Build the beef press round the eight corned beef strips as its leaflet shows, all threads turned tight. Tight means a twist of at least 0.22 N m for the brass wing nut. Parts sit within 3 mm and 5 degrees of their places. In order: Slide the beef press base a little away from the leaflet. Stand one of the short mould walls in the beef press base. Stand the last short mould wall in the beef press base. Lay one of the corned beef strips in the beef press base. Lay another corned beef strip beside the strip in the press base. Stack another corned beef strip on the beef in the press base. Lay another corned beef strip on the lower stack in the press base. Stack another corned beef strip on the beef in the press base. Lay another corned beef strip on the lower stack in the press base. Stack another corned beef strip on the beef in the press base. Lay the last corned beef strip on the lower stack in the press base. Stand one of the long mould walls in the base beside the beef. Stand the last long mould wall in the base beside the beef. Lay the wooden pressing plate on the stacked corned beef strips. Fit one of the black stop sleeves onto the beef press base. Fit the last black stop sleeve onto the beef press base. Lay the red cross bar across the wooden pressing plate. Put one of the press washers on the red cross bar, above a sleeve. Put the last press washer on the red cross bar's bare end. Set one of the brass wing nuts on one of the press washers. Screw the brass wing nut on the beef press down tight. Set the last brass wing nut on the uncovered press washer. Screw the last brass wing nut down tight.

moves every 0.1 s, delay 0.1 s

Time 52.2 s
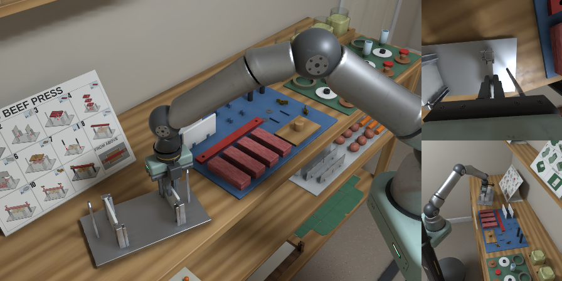C539 R469706449500600501588500547007e547601443

R500500500500500500513
hold
hold
hold
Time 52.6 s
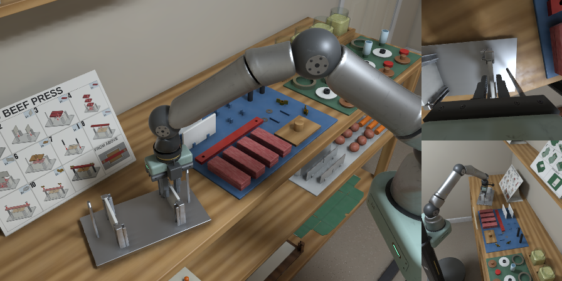C539 R469706449500600501588500547020e547601443

hold
hold
R500493500e502497504
R500484500
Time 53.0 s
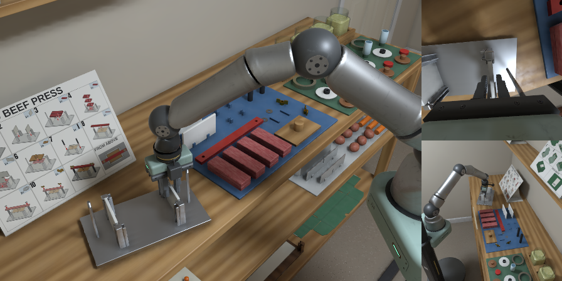C539 R469706448500600501588500548020e547601443

R500472500
R501462500500500500535
R504456503500499500500
R509457508500497500500
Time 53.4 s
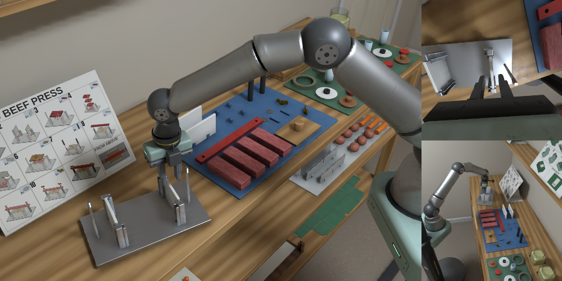C539 R469692449499600501588500548044e550596443

R521471518500495500500
R534486527500494499500
R539498532499493499500
R539504532499493500500
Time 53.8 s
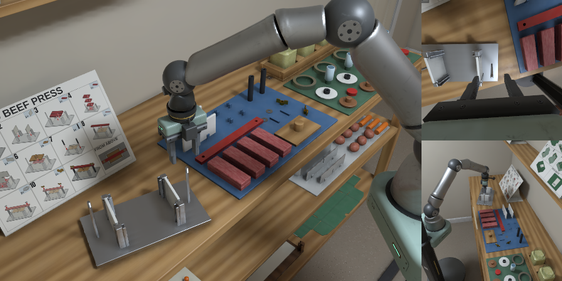C539 R480681458499600500584500555055e560586446

R538508532500493500500
R538511531500493499500
R535519529500493499500
R532527527500493500500
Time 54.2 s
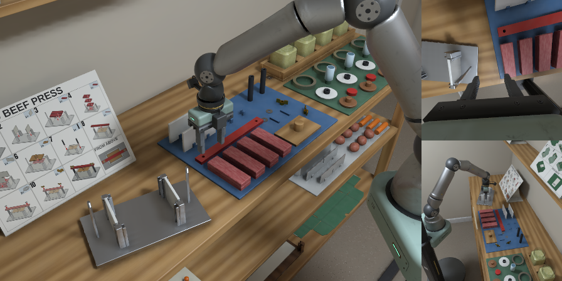C539 R496686472500600500577501563055e570579453

R526535521500494500500
R519540515500494499500
R510536508501494499500
R504528503501496500500
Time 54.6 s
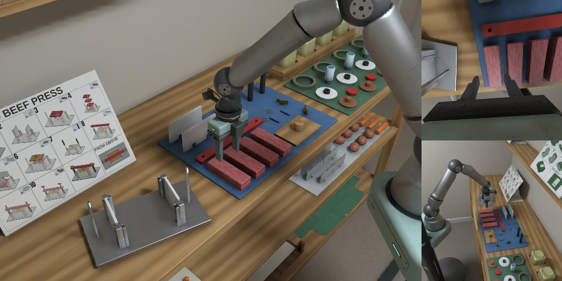C539 R506702480500600499571500571055e570581459

R501515501
hold
hold
hold
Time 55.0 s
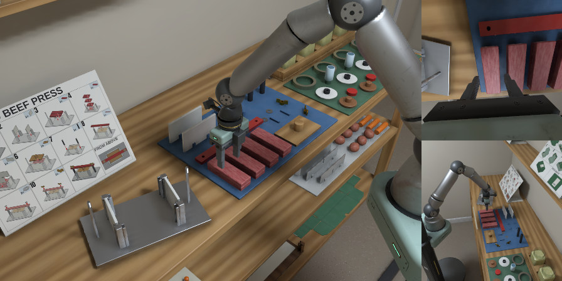C539 R507707481500600500569500572055e567584460

hold
R500512500
R500523500
R500525500499500499500
R501519499e492510508
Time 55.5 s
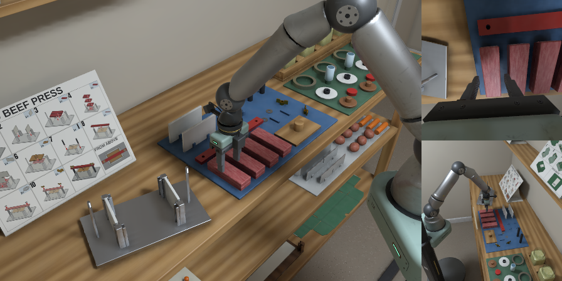C539 R507712481500600500569500572055e564586461

R500511500
hold
hold
R500499499500500501486
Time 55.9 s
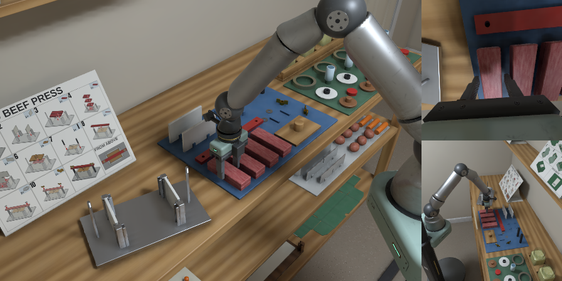C539 R507718481501600499569500572055e562589464

hold
hold
R500500500
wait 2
R500492500
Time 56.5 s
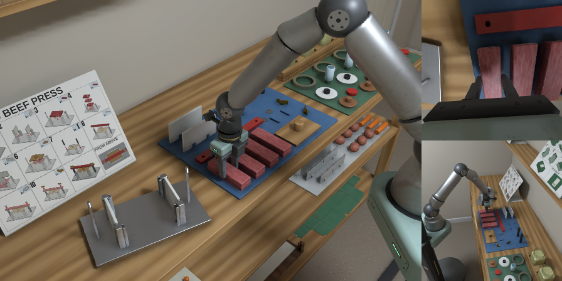C539 R507717481500600499569501572042e562589464

R500483500500499500500
R499471499500494500500
R496462498500488500500
R491457495500485500500
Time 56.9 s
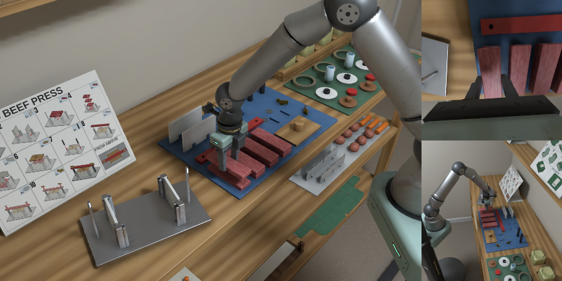C539 R506708480500600499564501577042e566585462

R485458491500483500500
R478462487500482500500
R472467483500483499500
R467474481500483499500
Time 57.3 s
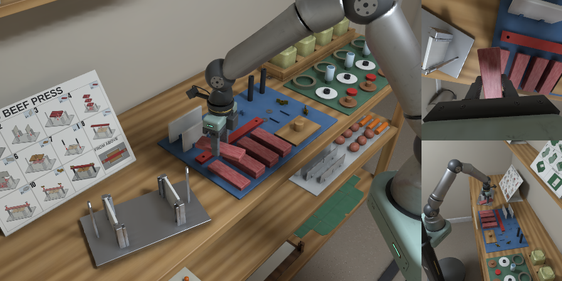C539 R499690476500600499542501591042e572580460

R464480478500482500500
R462485477500482501500
R461489476500483500500
R460492476500483500500
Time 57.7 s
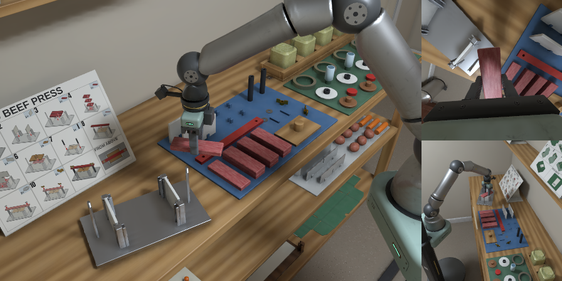C539 R483682466500600500516500599042e566584457

R460495475500483500500
R460499475500483500500
R460503475500482501500
R461509477500482501500
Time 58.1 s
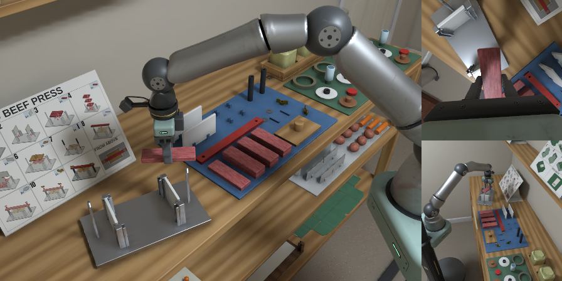C539 R465680454501600500490500599042e553595454

R463515477500483501500
R468526481500483500500
R476533486500483500500
R486532492500486501500
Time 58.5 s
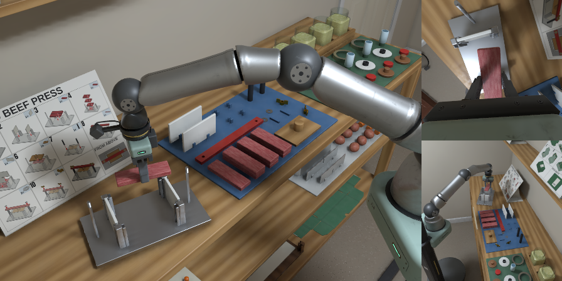C539 R451689445501600500464501593042e540613449

R494524496500490501500
R499513499
hold
hold
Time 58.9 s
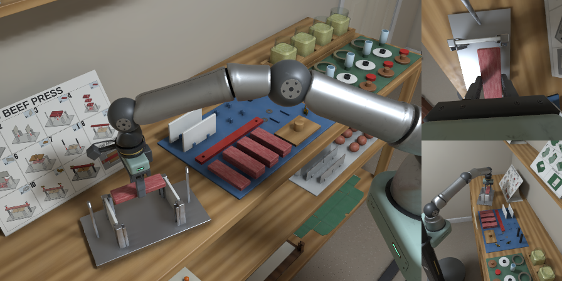C539 R448698444501600500452500588042e536621448

hold
hold
R499508500
R499518500
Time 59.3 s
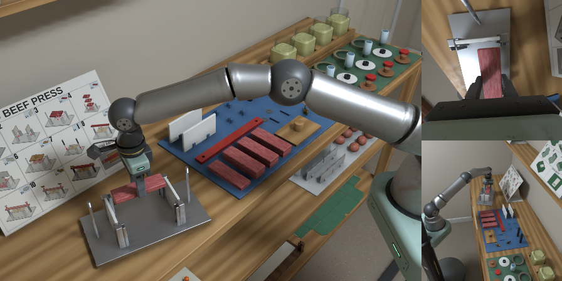C539 R448698444500600500453500588042e536621448

R499526500
R500529500
R500530500
R500530500
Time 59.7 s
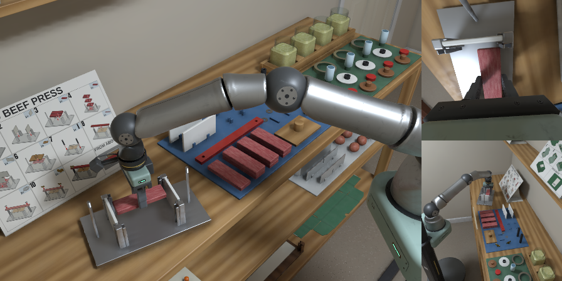C539 R448710444501600500453500588042e535626448

R500524500
R500517500
R500508500
hold
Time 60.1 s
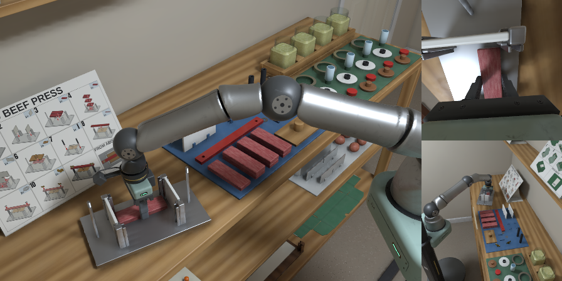C539 R448719444501600500453500588042e533631448

hold
R500500500500500500508
hold
hold
hold
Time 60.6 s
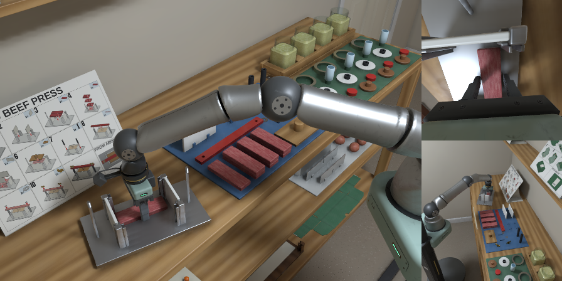C539 R448719444501600500453500588050e533632448

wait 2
R500492500e502496503
R501481500500502500505e504489504
R503467502500507500500
R505456504500513500500
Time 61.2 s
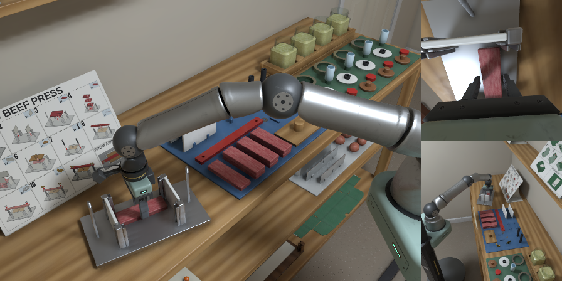C539 R448715444500600500454500589052e534629449

R512451508500516500500
R520452513500517500500
R528458519500517500500
R535467524500517500500
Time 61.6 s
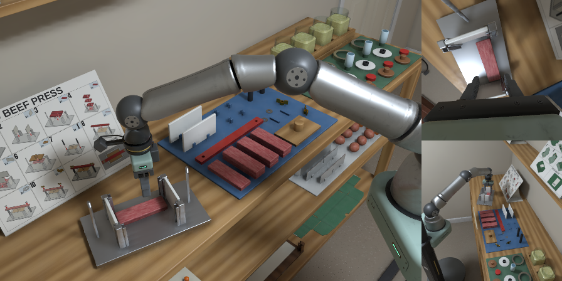C539 R453695447500600500475500597055e540613451

R540476528500517499500
R543484529499517499500
R545492530499517500500
R546497531500517500500
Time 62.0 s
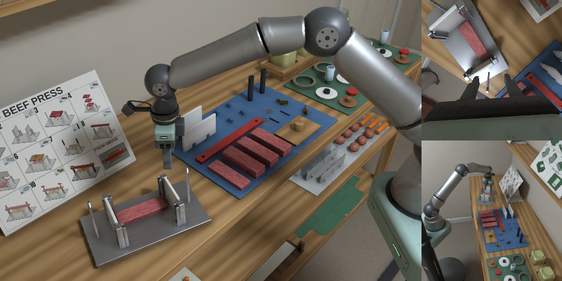C539 R470684459500600500501500600055e555594456

R546500531500517499500
R545504531500517499500
R545507530500517499500
R545510530500517499500
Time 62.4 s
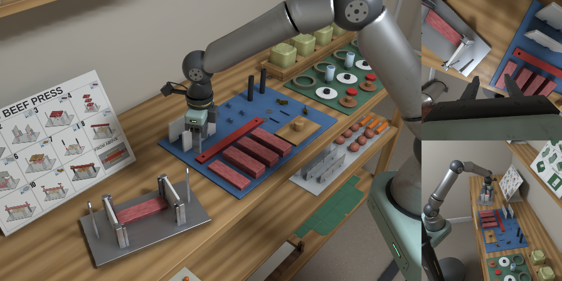C539 R490684473500600500527500596055e568582459

R544515529500517500500
R542521529500517500500e516494510
R537530525500517500500e507500513
R530536520500516499500
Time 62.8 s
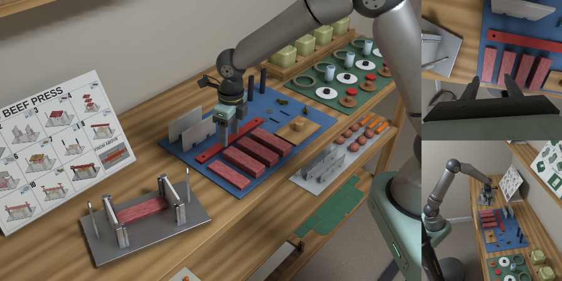C539 R509691486500600500551501586055e577577462

R519535512500513499500
R509530506500510500500
R503517502500506500500
hold
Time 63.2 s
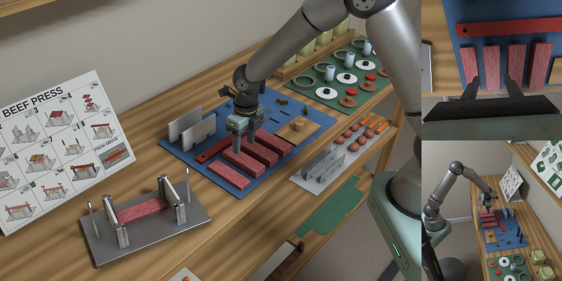C539 R518706493500600499568501574055e574581467

R499500500
hold
hold
hold
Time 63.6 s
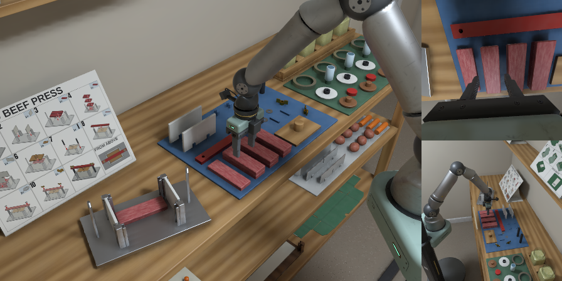C539 R518707493500600499569500572055e573582467

R500510500501500500500
R500519500
R500520499
R500515500
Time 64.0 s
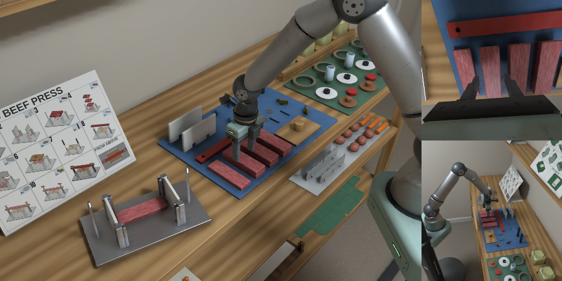C539 R518711493500600500569500572055e571583468

R500509500
hold
R501500500500499500500
R501500500500499500486
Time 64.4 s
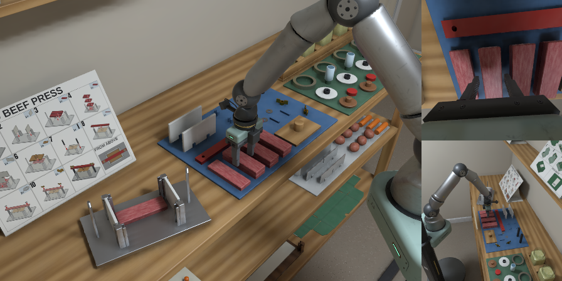C539 R518716493500600500569500572055e569586469

hold
hold
hold
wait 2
R500491500
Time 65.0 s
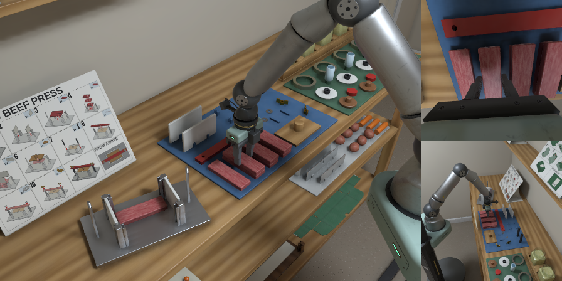C539 R518716493500600500569500573042e569586469

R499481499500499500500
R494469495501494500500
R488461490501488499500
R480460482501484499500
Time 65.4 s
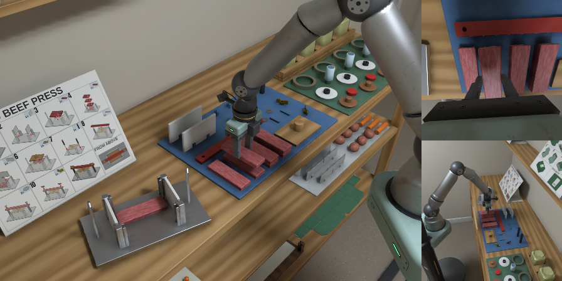C539 R517706491500600501564499577042e572582466

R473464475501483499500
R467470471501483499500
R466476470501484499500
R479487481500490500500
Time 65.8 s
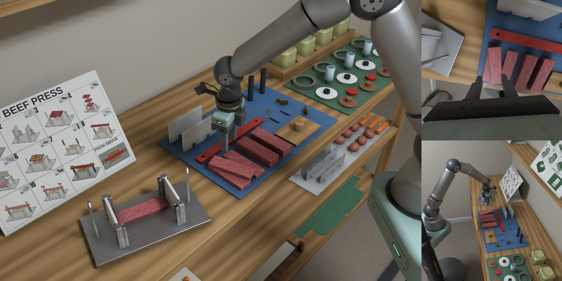C539 R504690480501600503542497591041e575578460

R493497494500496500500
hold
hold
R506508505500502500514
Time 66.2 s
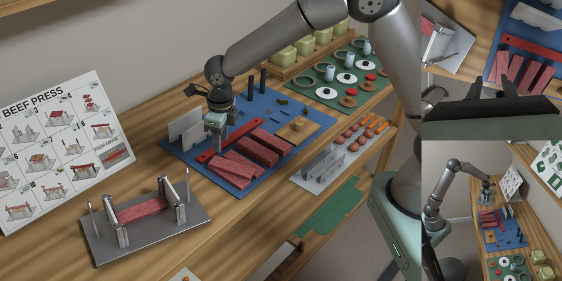C539 R501688477501600503536497593041e573579458

R513517511499504500500
R518528516498505501500
R519535518498506501500
R514534512499506501500
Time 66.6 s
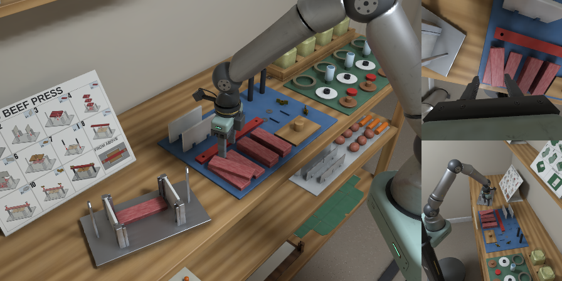C539 R507698482501600501541499591055e573580461

R507526505499504501500
R502514501499502500500
R500504501500501500500
R500500500
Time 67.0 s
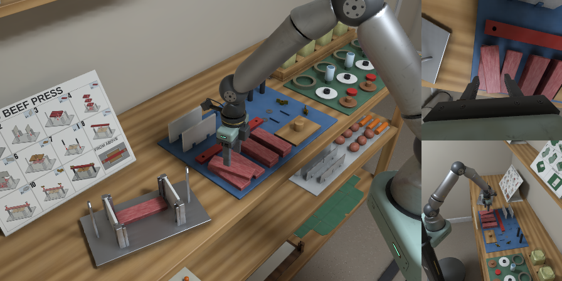C539 R509707484500600500546500589055e569583465

hold
hold
R499510501
R499520501
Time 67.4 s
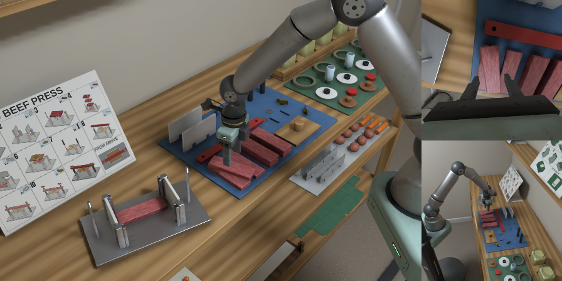C539 R509707484500600500546500589055e569583464

R499521501
R500515500
R501508500
R500503500
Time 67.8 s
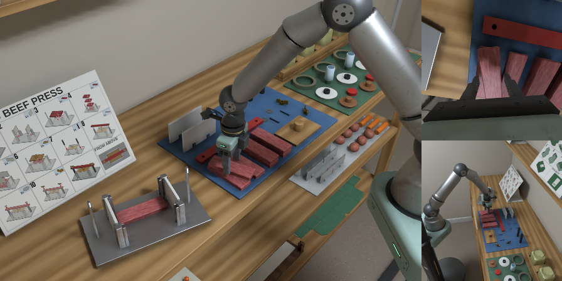C539 R509715484500600500546500589055e565587466

hold
R500500500500500500486
hold
R500500500
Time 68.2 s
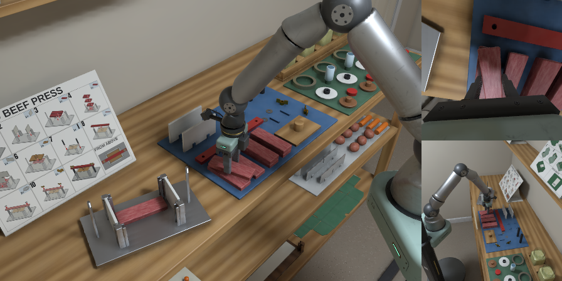C539 R509716484500600500546500589043e565588466

hold
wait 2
R500492500
R499481499500499500500
R498467498500494500500
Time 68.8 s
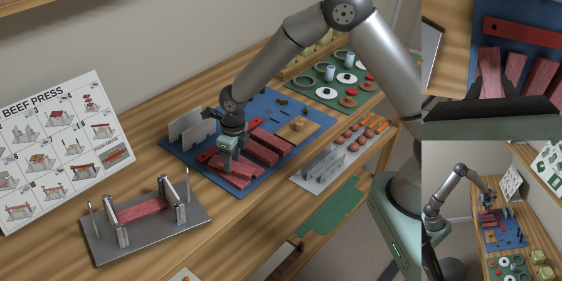C539 R509713484500600500546500589042e565587466

R495457496501489499500
R488453490502487499500
R480454482501486499500
R473461476501485499500
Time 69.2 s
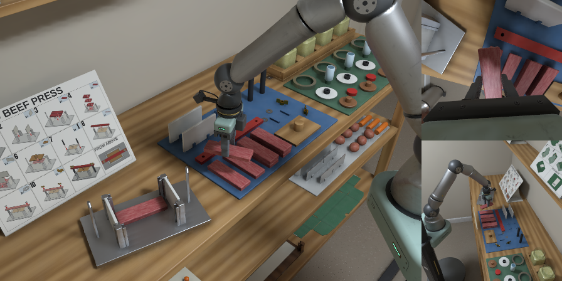C539 R505695481501600502531498595042e572580462

R468468471501485500500
R463476467502485500500
R461482465502485500500
R460489464501485500500
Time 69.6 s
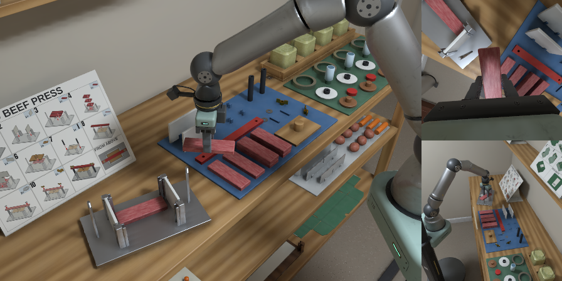C539 R491681468500600504508496600042e571580456

R459493464501485500500
R459496464502485500500e472522491
R459499463502485500500
R459505464501485501500
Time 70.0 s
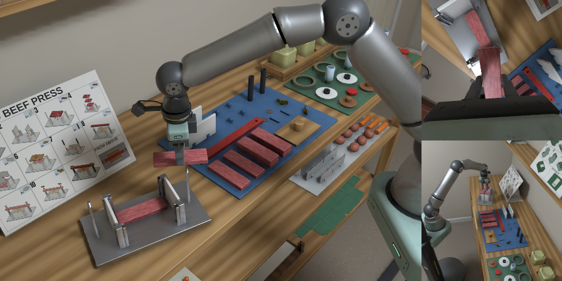C539 R473678451500600507485493599042e560588451

R460512464501485501500
R465524469501485501500
R471533474501485501500
R482534485501488501500
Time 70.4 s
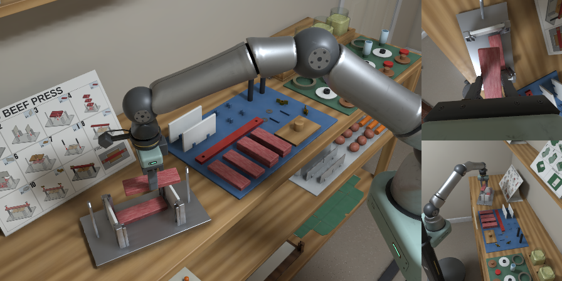C539 R457686436498600508463492593042e546602445

R492529494501491501500
R498516499
hold
R500500500
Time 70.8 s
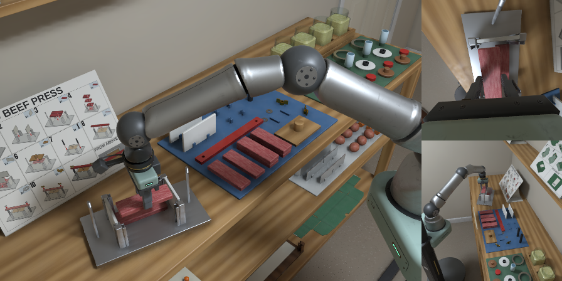C539 R453696433496600509453491588042e541611442

hold
hold
hold
R501508500
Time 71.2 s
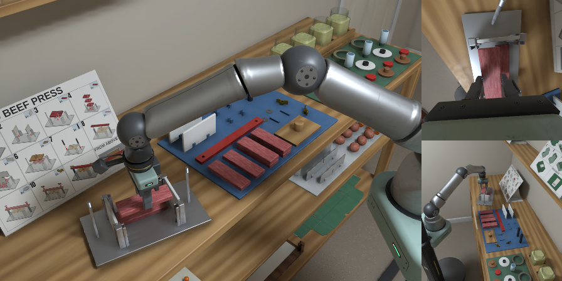C539 R453696433496600509453491588042e541610442

R501518500500499501500
R500525500
R500527500
R500530500
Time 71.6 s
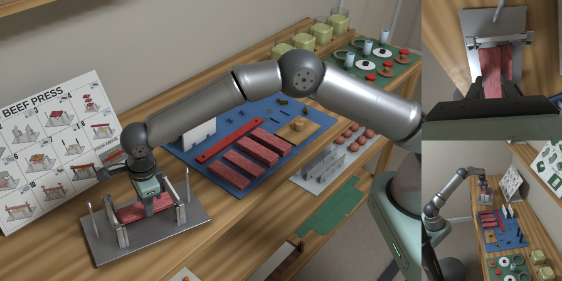C539 R453705433495600508453490587042e540612442

R500528500
R500523500
R500516500
R500508500
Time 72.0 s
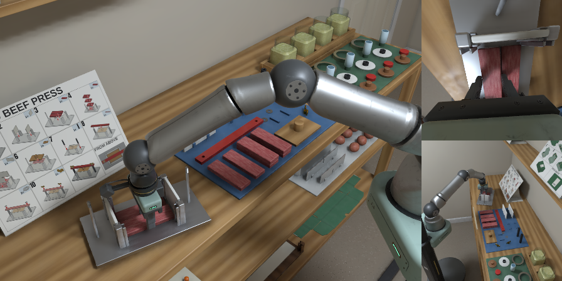C539 R453716433495600509452490587042e537618442

hold
hold
R500500500500500500507
hold
hold
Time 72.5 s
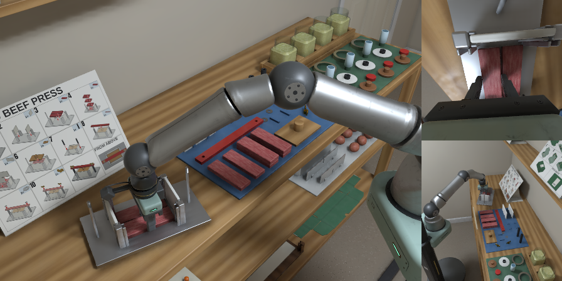C539 R453717433495600509453490587048e537619442

hold
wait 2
R501489500500502500505
R502476501500505500500
R505461504499509500500
